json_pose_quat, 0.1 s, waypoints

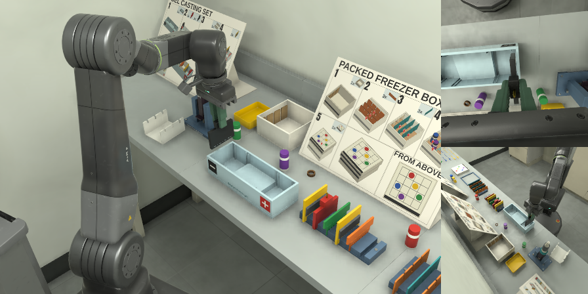R 539 17 166, 5 -3 -100, 31 95 -1, 15. Camera -369 -595 906, 66 45 -60, 52 -85 -6
{"arm": {"position": [0.539, 0.017, 0.166], "rotation": [0.025, 0.157, 0.987, -0.010], "gripper": 0.015}}

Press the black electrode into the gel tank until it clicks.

{"arm": {"position": [0.540, 0.019, 0.150], "rotation": [0.026, 0.157, 0.987, -0.007], "gripper": 0.000}}
